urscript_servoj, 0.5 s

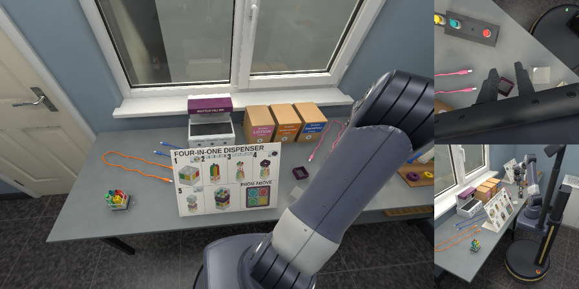R joints 46 39 78 -14 67 86, 360 -380 211, -20 -11 -97, -80 59 9, 28. Torso joints 531. Base. Head -6 49. Camera 19 144 774, 66 -7 -75, -10 -99 0
servoj([0.8001, 0.6835, 1.3542, -0.2416, 1.1703, 1.4956])
rq_move(190)
set_torso([0.531])
set_base([0.000, 0.000, 0.0000])
set_head([-0.1006, 0.8504])

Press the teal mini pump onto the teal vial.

servoj([0.8861, 1.0678, 0.8368, -0.3103, 1.3275, 1.8670])
set_head([-0.1018, 0.8500])
